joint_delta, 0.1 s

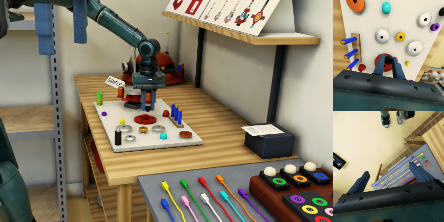R joints 116 46 -93 114 -67 97 -111, 381 -169 1176, 0 0 -100, 0 100 0, 110. L joints 39 82 -68 91 83 -61 123, 355 514 849, 0 0 -100, -91 -41 0, 21. Torso joints 469. Base. Camera 659 -739 1273, -18 93 -32, 98 20 4

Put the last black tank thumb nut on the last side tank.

L461586485524561558437492 B500500500
